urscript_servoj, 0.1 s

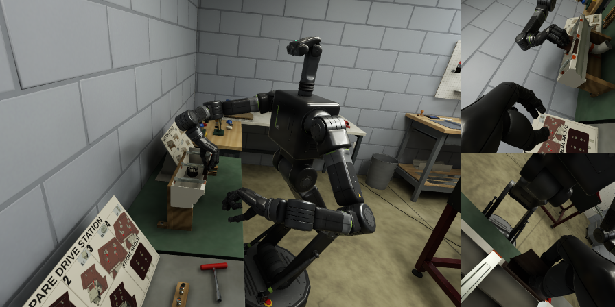R joints 78 13 -78 74 112 -99 -108, 405 9 270, 5 14 -99, -98 18 -2, 0, tips 14 39 124, 21 51 126, 5 51 124, -13 47 121, -28 49 109. L joints -3 45 28 102 109 -73 -90, 418 379 301, 64 -30 -71, -15 85 -50, 22, tips 15 -28 125, 24 -65 126, 6 -65 126, -10 -40 66, -22 -39 59. Torso joints 351. Base. Camera 637 971 772, -30 -87 -40, -95 28 9
servoj([1.3604, 0.2192, -1.3626, 1.2926, 1.9582, -1.7293, -1.8879]) # right
rq_move(255) # right
set_thumb([0.014, 0.039, 0.124]) # right
set_index([0.021, 0.051, 0.126]) # right
set_middle([0.005, 0.051, 0.124]) # right
set_ring([-0.013, 0.047, 0.121]) # right
set_little([-0.028, 0.049, 0.109]) # right
servoj([-0.0608, 0.7803, 0.4880, 1.7742, 1.9106, -1.2711, -1.5667]) # left
rq_move(197) # left
set_thumb([0.015, -0.028, 0.125]) # left
set_index([0.024, -0.065, 0.126]) # left
set_middle([0.006, -0.065, 0.126]) # left
set_ring([-0.010, -0.040, 0.066]) # left
set_little([-0.022, -0.039, 0.059]) # left
set_torso([0.351])
set_base([0.000, 0.000, 0.0000])

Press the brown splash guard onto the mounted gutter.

servoj([1.3423, 0.2220, -1.3706, 1.2991, 1.9376, -1.7108, -1.8905]) # right
set_thumb([0.015, 0.053, 0.119]) # right
set_index([0.020, 0.041, 0.122]) # right
set_middle([0.004, 0.049, 0.123]) # right
set_ring([-0.012, 0.045, 0.120]) # right
set_index([0.024, -0.066, 0.125]) # left
set_ring([-0.010, -0.040, 0.065]) # left
set_little([-0.021, -0.039, 0.059]) # left
